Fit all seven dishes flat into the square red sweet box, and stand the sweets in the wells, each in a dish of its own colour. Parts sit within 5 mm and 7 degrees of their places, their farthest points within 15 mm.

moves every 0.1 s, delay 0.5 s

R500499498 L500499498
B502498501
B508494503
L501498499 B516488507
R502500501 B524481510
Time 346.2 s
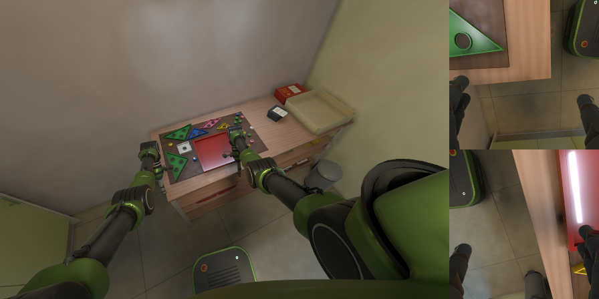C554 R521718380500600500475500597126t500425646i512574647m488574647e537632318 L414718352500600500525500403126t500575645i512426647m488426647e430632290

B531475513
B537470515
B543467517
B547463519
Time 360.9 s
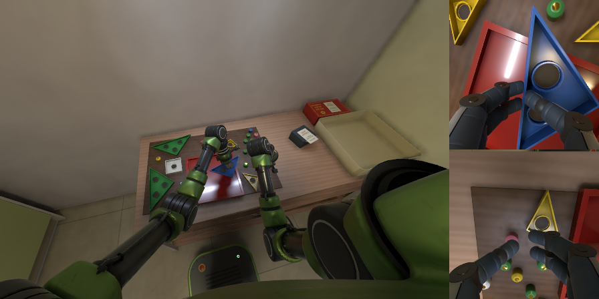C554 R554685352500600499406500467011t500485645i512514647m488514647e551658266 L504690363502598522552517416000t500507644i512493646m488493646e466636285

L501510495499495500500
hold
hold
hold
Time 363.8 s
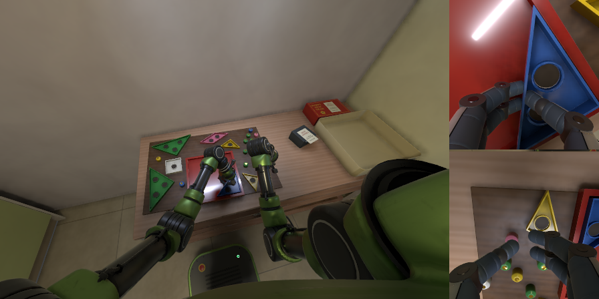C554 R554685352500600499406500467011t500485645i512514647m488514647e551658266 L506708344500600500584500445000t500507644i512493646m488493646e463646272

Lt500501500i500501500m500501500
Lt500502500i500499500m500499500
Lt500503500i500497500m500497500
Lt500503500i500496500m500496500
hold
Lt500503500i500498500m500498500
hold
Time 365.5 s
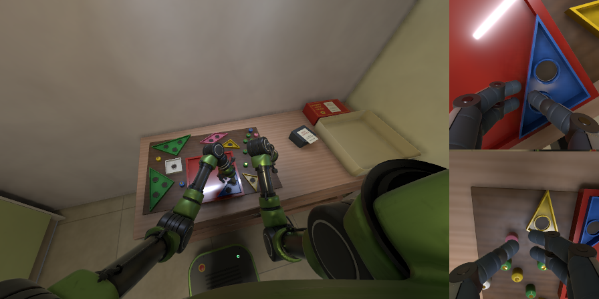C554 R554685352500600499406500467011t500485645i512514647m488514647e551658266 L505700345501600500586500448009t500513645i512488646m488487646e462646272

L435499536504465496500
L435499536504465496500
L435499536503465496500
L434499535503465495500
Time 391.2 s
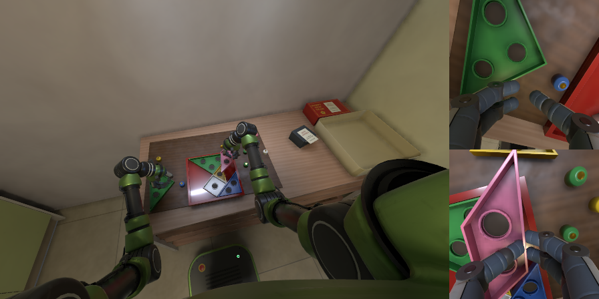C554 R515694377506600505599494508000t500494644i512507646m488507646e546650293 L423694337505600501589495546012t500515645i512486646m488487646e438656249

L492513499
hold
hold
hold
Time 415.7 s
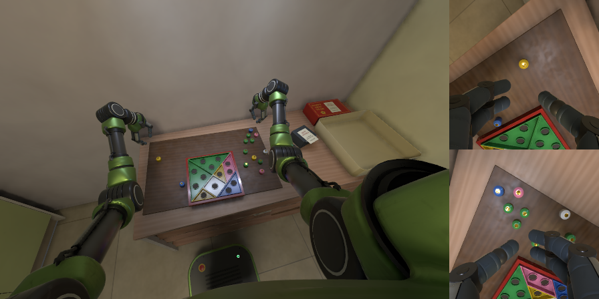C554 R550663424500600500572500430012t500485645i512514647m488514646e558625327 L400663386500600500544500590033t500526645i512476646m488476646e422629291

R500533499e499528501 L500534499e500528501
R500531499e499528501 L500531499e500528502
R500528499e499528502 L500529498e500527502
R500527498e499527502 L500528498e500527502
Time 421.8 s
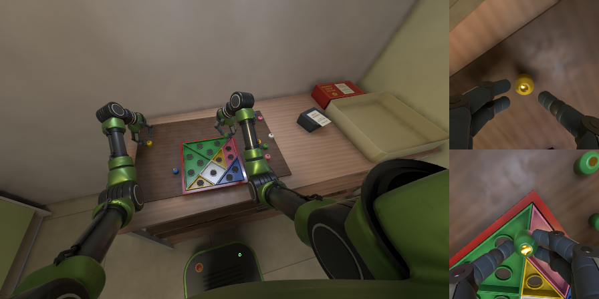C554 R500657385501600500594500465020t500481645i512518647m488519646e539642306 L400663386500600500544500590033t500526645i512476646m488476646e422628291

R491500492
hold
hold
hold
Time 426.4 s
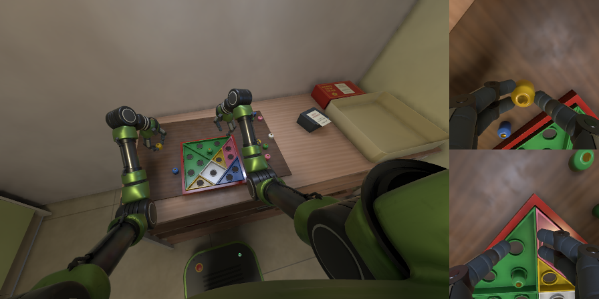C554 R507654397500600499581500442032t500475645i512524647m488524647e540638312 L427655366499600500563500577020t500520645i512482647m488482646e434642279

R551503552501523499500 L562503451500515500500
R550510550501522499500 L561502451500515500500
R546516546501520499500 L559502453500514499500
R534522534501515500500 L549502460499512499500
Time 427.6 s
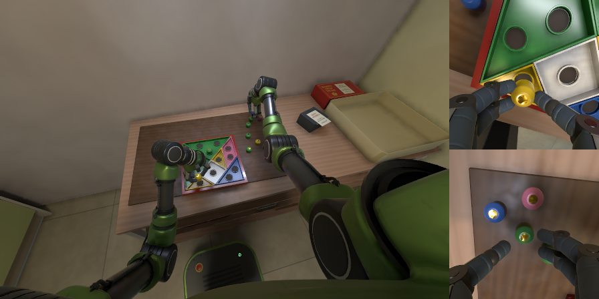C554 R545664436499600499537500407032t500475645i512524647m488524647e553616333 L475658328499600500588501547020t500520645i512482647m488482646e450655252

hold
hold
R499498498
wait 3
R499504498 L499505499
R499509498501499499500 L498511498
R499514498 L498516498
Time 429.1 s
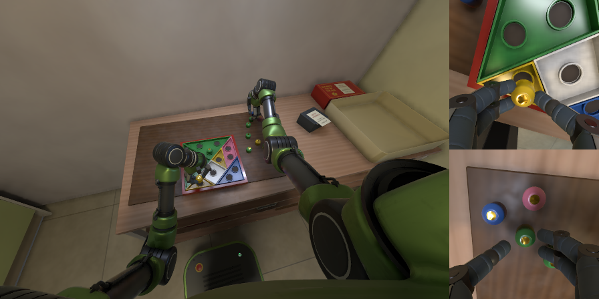C554 R545667436500600500538500407032t500475645i512524647m488524647e552617332 L475661328500600500588500547020t500520645i512482647m488482646e450656250

hold
hold
hold
Rt500504500i500495500m500496500 Lt500495498i500506498m500505498
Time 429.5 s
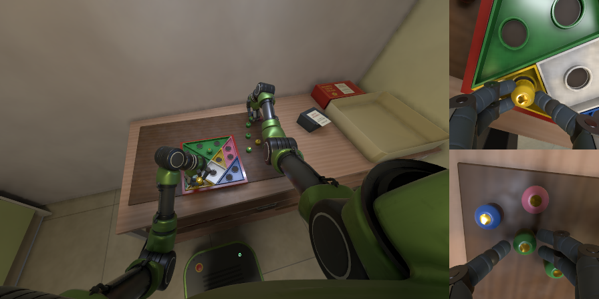C554 R545670435500600500538500407032t500475645i512524647m488524647e552618332 L475665328500600500588500547020t500520645i512482647m488482646e450657248

R500498499500499500500t500505500i500494500m500495500 L500500499500499500500t500498500i500502500m500502500
Rt500505500m500495500 Lt500501500i500499500m500499500
R500499499500498500500t500505500i500494500m500495500 L500500499500498500500t500502500i500498500m500497500
R500499498500498500500t500499500i500499500m500495500 L500499499t500503500i500496500m500496500
R500497498t500499500m500495500 L500498499500498500500t500504500i500496500m500496500
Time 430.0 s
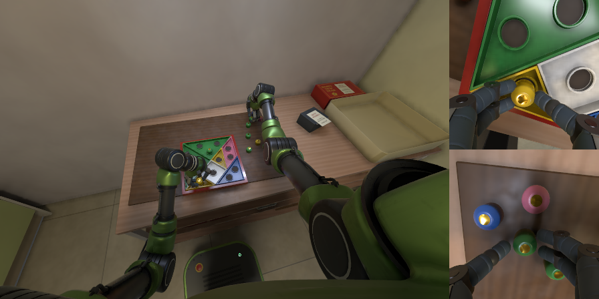C554 R544671435500600500538500407032t500475645i512524647m488524647e552618332 L475666328500600500588500547020t500520645i512482647m488482646e450657247

R500489498t500504499i500496499m500499500 L500491499
R498478498t500509498i500494498m500498499 L499481499
R492462494500498500500t500509497i500494498 L499465500500499500500i500498500m500499500
R483453487500495500500m500496498 L497454501500496500500m500499500
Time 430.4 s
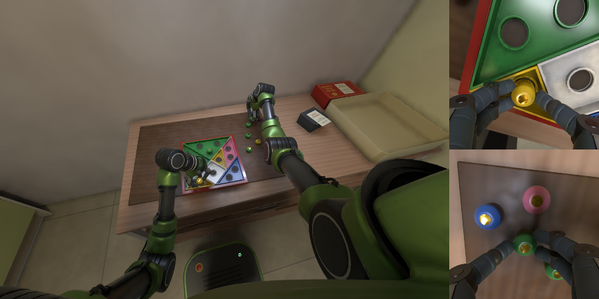C554 R545671436500600500539500408022t500479646i512519647m488519647e552618332 L475666328500600499588500548024t500522645i512480647m488480646e450657247

R468459476500490500500t500506498i500493498 L493456505501487500500i500499499m500499500
R454473466500485500500t500506498m500495498 L490467507501478500500m500499500
R444488459500481500500t500507498i500492497m500494498 L489482507500476500500
R440496455499479500500t500508498i500491497 L491491506500480500500
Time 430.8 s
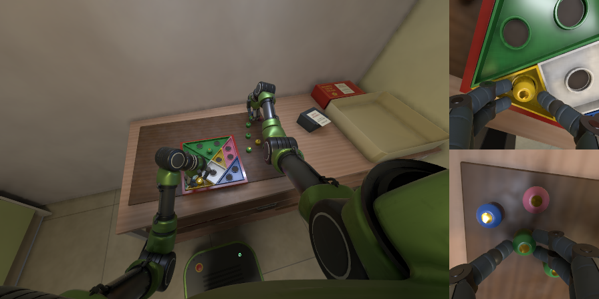C554 R544667435500600500540500408021t500480646i512518647m488518647e552618332 L475663328500600499587500550031t500525645i512477647m488477646e450656249

R438500454499478500500 L494497504500488500500
R437501454499478500500m500494498 L497498502501494500500
R437502454500478500500t500508497 L499499500
R437502454500479500500
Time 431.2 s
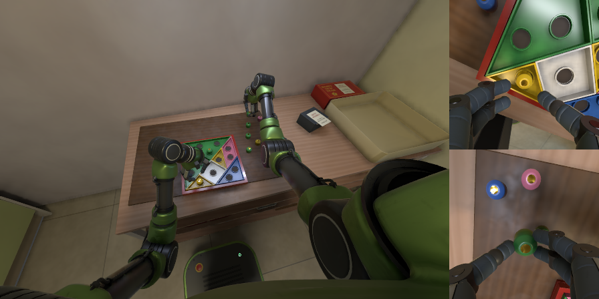C554 R535656428500600501550501413020t500481645i512519647m488518647e548623328 L473651329500600500579500562032t500525645i512476646m488476647e451654256

R438502454500479500500
R438502454499478500500
R438503454499478500500
R438502454499477500500
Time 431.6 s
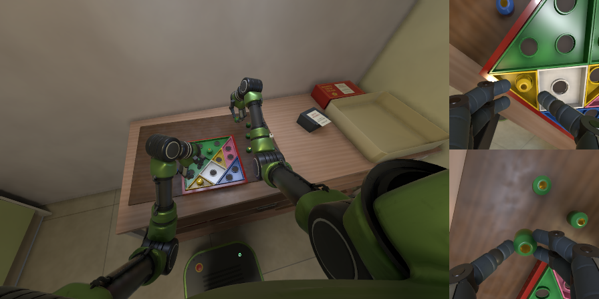C554 R518655416500600500567500425020t500481645i512518647m488518646e543629322 L472649331500600500570500572032t500525645i512475646m488476647e451654257

R439503454499478500500
R442502456500479500500
R451501463500482501500
R463501472500487501500
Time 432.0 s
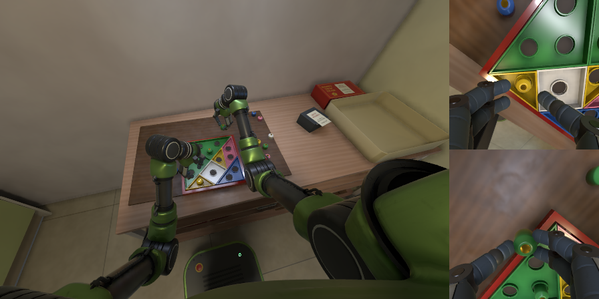C554 R496657400501600501584500445020t500481645i512518647m488518646e534635314 L472649331500600500569500572032t500525645i512475646m488476647e451654257

R478500483499492501500
R489500491
hold
hold
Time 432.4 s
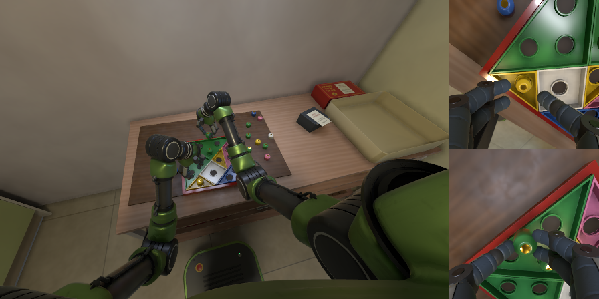C554 R479657388501600500593499464020t500481645i512518647m488518646e528637310 L472649331500600500569500572032t500525645i512475646m488476647e451654257

hold
hold
hold
R501499500
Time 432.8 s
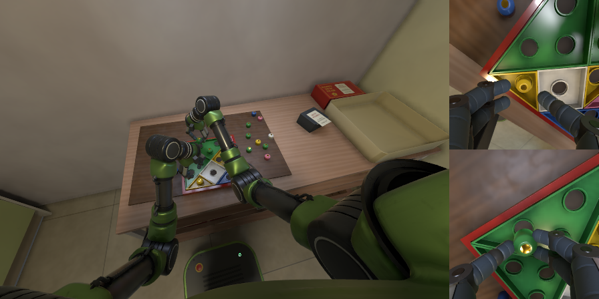C554 R469658381500600500597500476020t500481645i512518647m488518646e524637308 L472649331500600500569500572032t500525645i512475646m488476647e451654257

R501500500
hold
hold
R501499499
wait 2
R500505499
R500510499
R500515499
R500516500
R500516499
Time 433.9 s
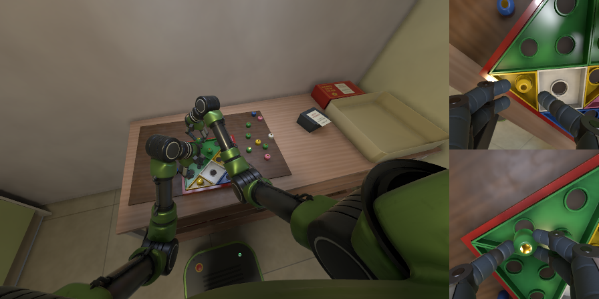C554 R470658381500600500597500476020t500481645i512518647m488518646e525637308 L472649331500600500569500572032t500525645i512475646m488476647e451654257

R500514500501500500500
R501512499
R501510499
R501507499
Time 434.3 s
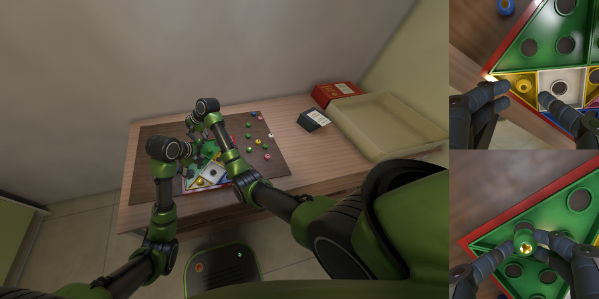C554 R469662381500600500597500476020t500481645i512518647m488518646e525638307 L472649331500600500569500572032t500525645i512475646m488476647e451654257

hold
hold
hold
Rt500506499i500493498m500495499
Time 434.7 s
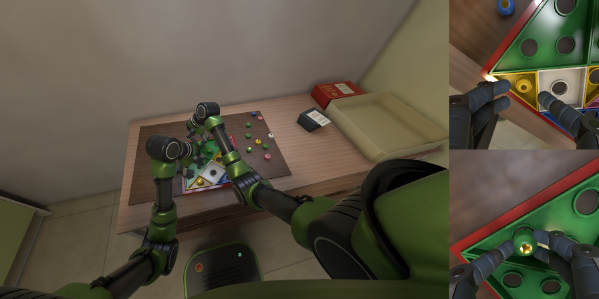C554 R469666382500600500597500476020t500481645i512518647m488518646e526639306 L472649331500600500569500572032t500525645i512475646m488476647e451654257

R500500499500501500500t500502499i500498499m500498499
Rt500499500i500501500m500501500
R500499499500502500500t500498500i500502500m500503500
R500499499500502500500t500497500i500504500m500504500
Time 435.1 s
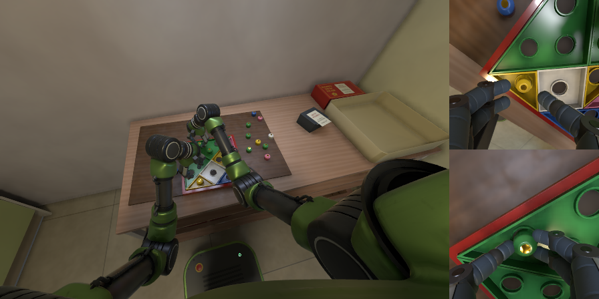C554 R470667382500600500597500476020t500481645i512518647m488518646e526639305 L472649331500600500569500572032t500525645i512475646m488476647e451654257

R500498499500502500500t500496500i500504500m500505500
R500493499i500504500
R500486499500500500500i500503500
R500475499500499500500
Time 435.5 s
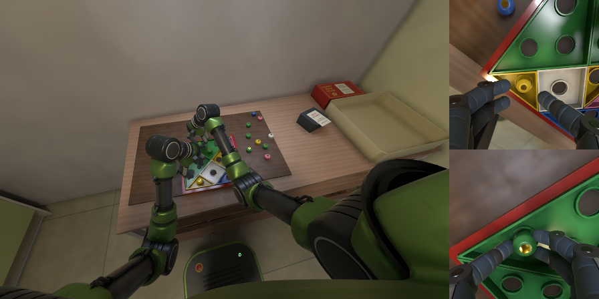C554 R470667382500600500597500475023t500479645i512519647m488518646e526639305 L472649331500600500569500572032t500525645i512475646m488476647e451654257

R500467499500498500500m500501500
R500467499500498500500
R500472499500498500500
R501483499
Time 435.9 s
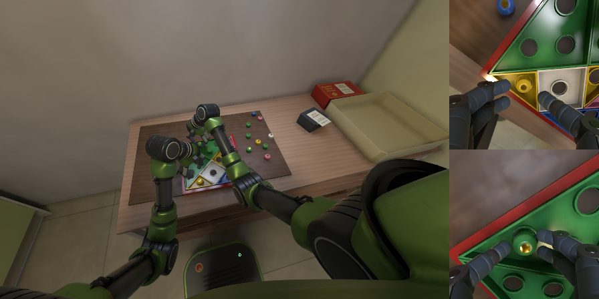C554 R470666382500600500596500473031t500475645i512524647m488523646e526639305 L472649331500600500569500572032t500525645i512475646m488476647e451654257

hold
hold
hold
hold
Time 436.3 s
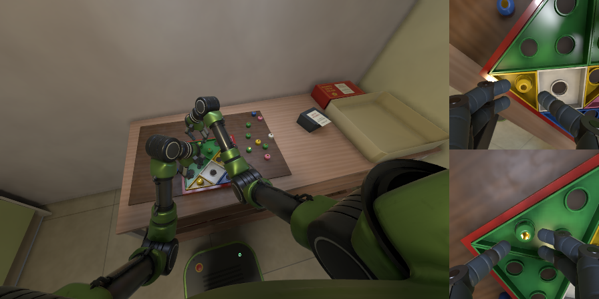C554 R469657382500600500597500475032t500475645i512525647m488524646e525637307 L472649331500600500569500572032t500525645i512475646m488476647e451654257

R500499499
B500494500
B500484500
B501470500
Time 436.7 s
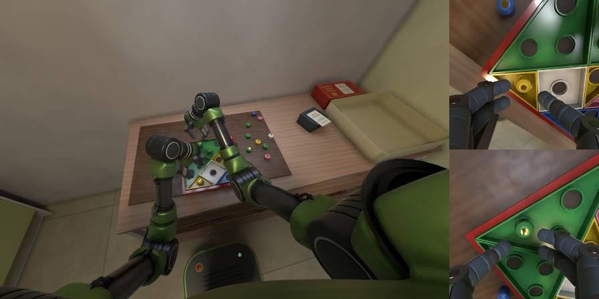C554 R470654382500600500597500476032t500475645i512525647m488524646e524636309 L472649331500600500569500572032t500525645i512475646m488476647e451654257

B502459500
B503449500
B503441501
B503436501
B503433501
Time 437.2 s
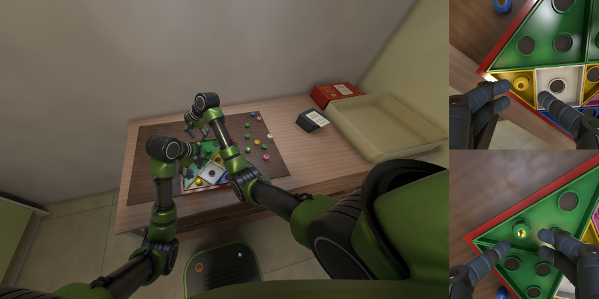C553 R470654382501600500597499476032t500475645i512525647m488524646e525636309 L472649331501600501569499572032t500525645i512475646m488476647e452654257

B503433500
B502434500
B502439500
B502445500
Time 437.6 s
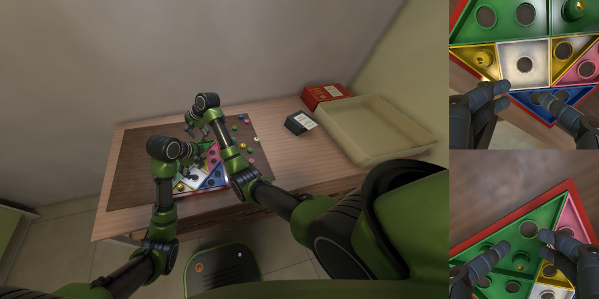C554 R470654382500600500597500476032t500475645i512525647m488524646e521636308 L472649331500600500569500572032t500525645i512475646m488476647e448654256

B502454500
B502464500
B502475500
B501487500
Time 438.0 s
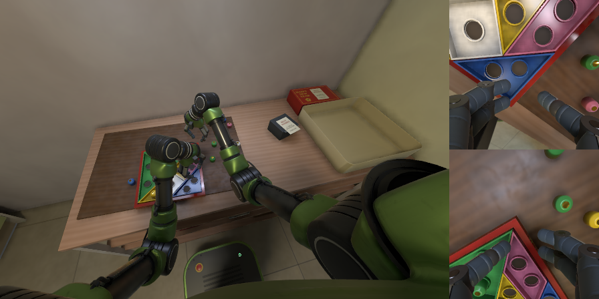C554 R469654381500600500597500476032t500475645i512525647m488524646e520636308 L471649331500600500569500572032t500525645i512475646m488476647e447654256

hold
hold
hold
hold
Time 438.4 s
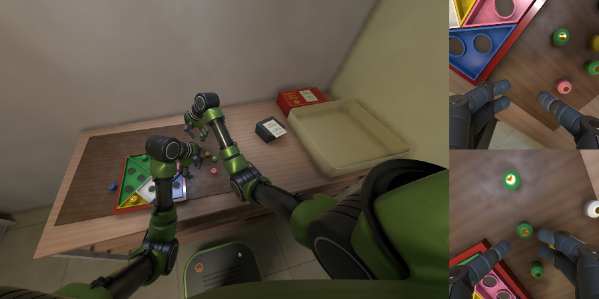C554 R469654381500600500597500476032t500475645i512525647m488524646e521636308 L471649331500600500569500572032t500525645i512475646m488476647e448654256

hold
hold
hold
hold
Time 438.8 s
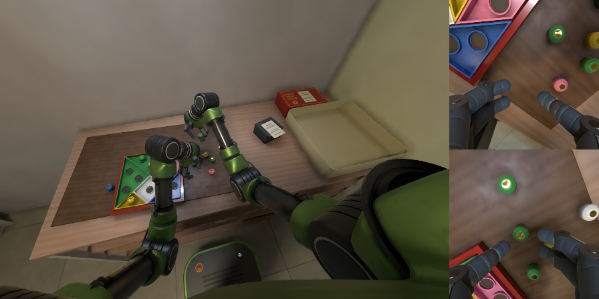C554 R470654382500600500597500476032t500475645i512525647m488524646e525636309 L472649331500600500569500572032t500525645i512475646m488476647e452654257

R504499507500501500500 L498501508500502500500
R510499518500503500500 L496504518500505500500
R519499534500506500500 L492509535500509500500
R527500548500509500500 L489514548500512500500
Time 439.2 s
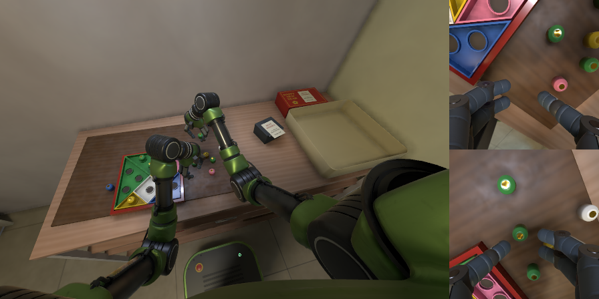C554 R469654381500600500597500476032t500475645i512525647m488524646e524636309 L471649331500600500569500572032t500525645i512475646m488476647e451654257

R532500557500510500500 L487522555500514500500
R534503561501511500500 L487528553500514500500
R534509560501511500500 L491530539500510500500
R531516555501510500500 L494527523501506500500
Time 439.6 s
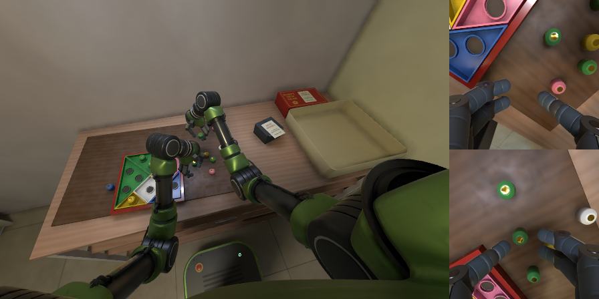C554 R471654385500600500597500474032t500475645i512525647m488524646e524635310 L471650334500600500571500570032t500525645i512475646m488476647e451653259

R524521540501508500500 L498518510
R515522524
R507517510
hold
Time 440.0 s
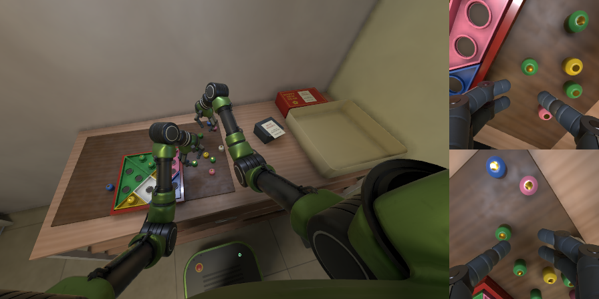C554 R482656404500600499593500463032t500475645i512525647m488524646e528626321 L467658352500600499581501558032t500525645i512475646m488476647e449649269

hold
hold
hold
R500499499
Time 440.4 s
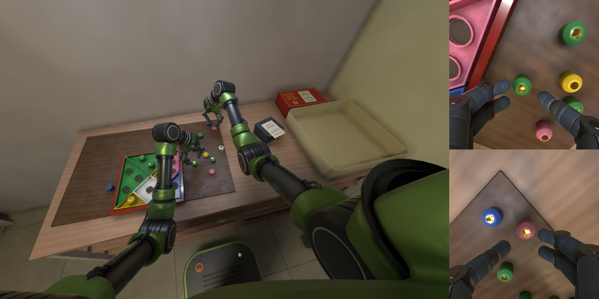C554 R488662415500600499590500456032t500475645i512525647m488524646e530621326 L466663355500600500583500556032t500525645i512475646m488476647e449649269

hold
hold
hold
L500499500
hold
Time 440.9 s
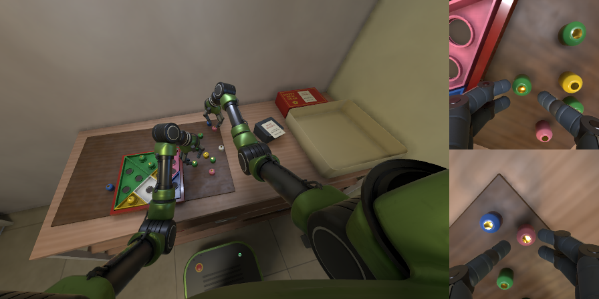C554 R488663416500600500590500456032t500475645i512525647m488524646e530621326 L466663355500600500583500556032t500525645i512475646m488476647e449649269

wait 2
L500506498500501499500
L499512496
L499517496
L499518497
L500516498
L500512498
L500507499
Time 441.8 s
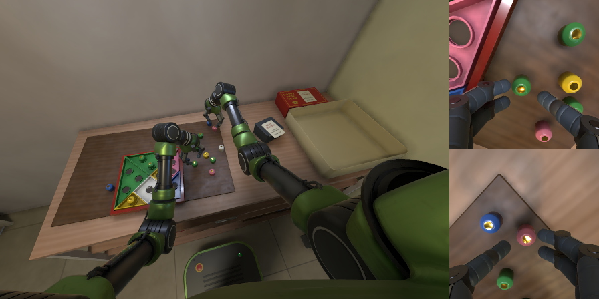C554 R488663416500600500590500456032t500475645i512525647m488524646e530621326 L466664355500600500583500556032t500525645i512475646m488476647e448649268

hold
hold
hold
hold
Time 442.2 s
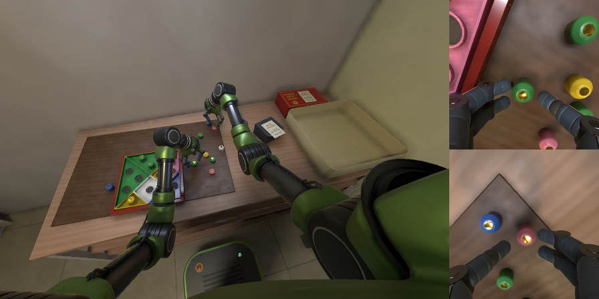C554 R488663416500600500590500456032t500475645i512525647m488524646e530621326 L466669354501600500583500555032t500525645i512475646m488476647e448650266

L500499499500499500500t500496500i500504500m500505500
hold
L500499499500498500500t500496500i500504500m500505500
Lt500496500i500504500m500505500
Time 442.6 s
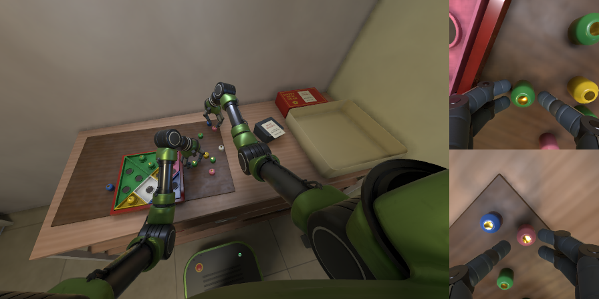C554 R488663416500600500590500456032t500475645i512525647m488524646e530621326 L466671354501600500583499555032t500525645i512475646m488476647e448651265

L500499499500498500500t500496500i500504500m500505500
L500498499t500501500i500504500m500500499
L500489499t500499500i500501500m500502499
L499478498t500496499i500502500m500504499
L493462496500497500500t500491498i500503499m500506499
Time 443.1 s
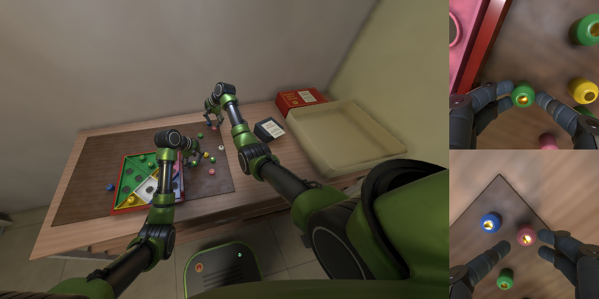C554 R488663416500600500590500456032t500475645i512525647m488524646e530621326 L466671354501600500582500557024t500521645i512480646m488481647e448651265

L483453491500494500500t500493498
L465460483500488500500t500493498i500505498m500506498
L449474475500483500500m500507498
L438489470499478500500
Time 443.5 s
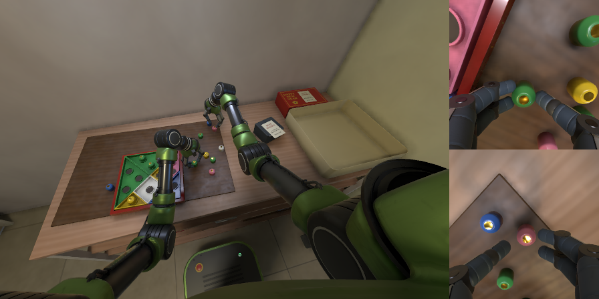C554 R488663416500600500590500456032t500475645i512525647m488524646e530621326 L466669354501600500582500558023t500522646i512481647m488481646e448651265

L433497468499476500500t500493497i500506498m500508497
L431501467499475501500t500492497
L431503467500475501500
L431503467500475501500m500508498
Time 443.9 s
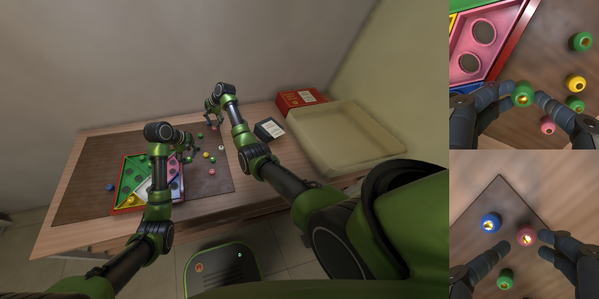C554 R488663416500600500590500456032t500475645i512525647m488524646e530621326 L457656350501600500575499566021t500520645i512481647m488481647e446650267

L431503467500475501500
L431502467500475501500
L431503467499475501500
L432502467499475500500
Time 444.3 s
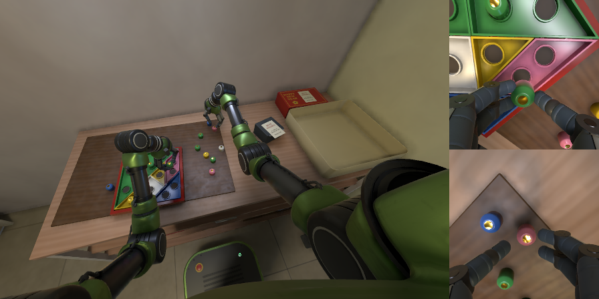C554 R488663416500600500590500456032t500475645i512525647m488524646e530621326 L436656340501600500556500583021t500519645i512482646m488482647e440653259

L435503468499476500500
L446502473500480501500
L459501480500485501500
L475500488500491501500
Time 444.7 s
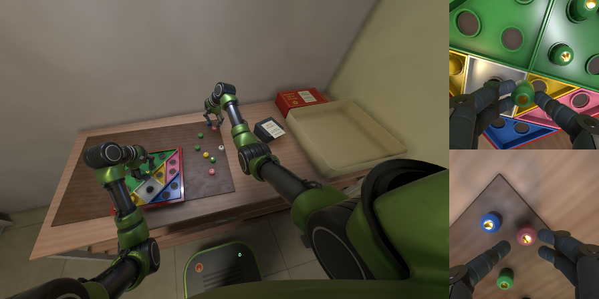C554 R488663416500600500590500456032t500475645i512525647m488524646e530621326 L417657332501600500534499594021t500519645i512482646m488482647e437655253

hold
hold
hold
L501499499
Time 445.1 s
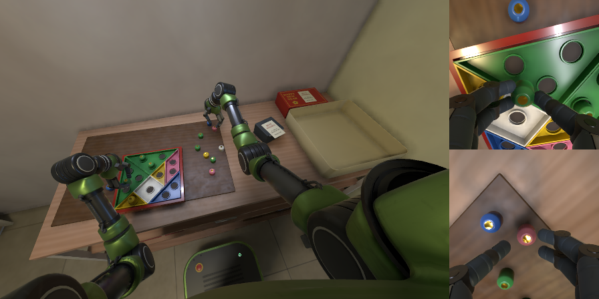C554 R488663416500600500590500456032t500475645i512525647m488524646e531621326 L397658323501600500510500600021t500519645i512482646m488482647e433655249

hold
hold
hold
hold
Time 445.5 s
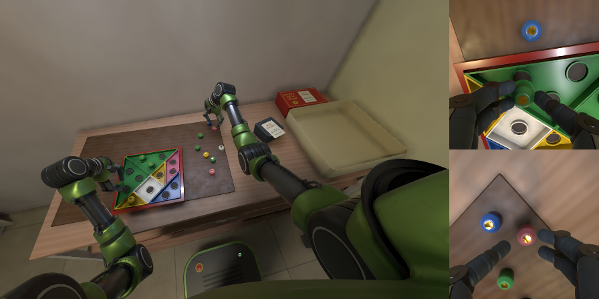C554 R488663416500600500590500456032t500475645i512525647m488524646e530621326 L393658321501600500504500600021t500519645i512482646m488482647e432655248

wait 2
R501505498 L501505499
R502511496500500501500 L502511498
R502516496 L502516497
R502516497 L502517496
R501514498 L501517497
R501512499 L501515498
L500513499
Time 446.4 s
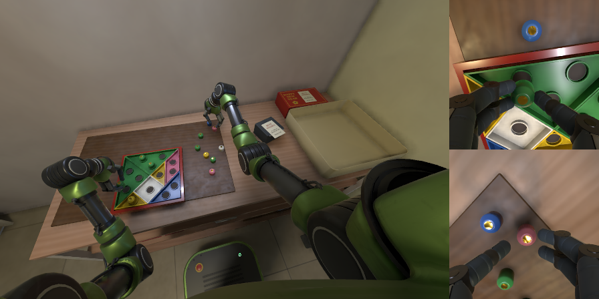C554 R488664416500600500590500456032t500475645i512525647m488524646e530621326 L393659321501600500504500600021t500519645i512482646m488482647e432655248

L501510499
L501507499
hold
hold
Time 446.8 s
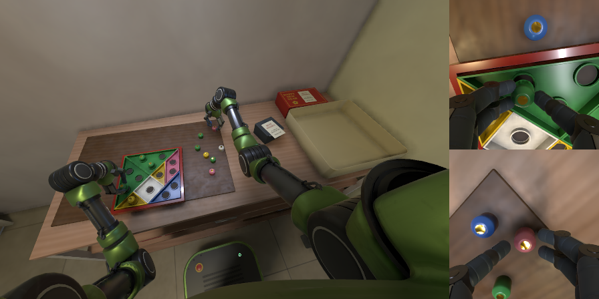C554 R488669415500600500590500456032t500475645i512525647m488524646e531623325 L393665320501600500504500600021t500519645i512482646m488482647e434657244

hold
Rt500505500i500494499m500495500 Lt500496499i500503499m500504499
R500499499500499500500 L500500499500501500500t500500501i500500501m500501500
R500499499500498500500t500505500i500494500m500495500 Lt500502500i500498500m500498500
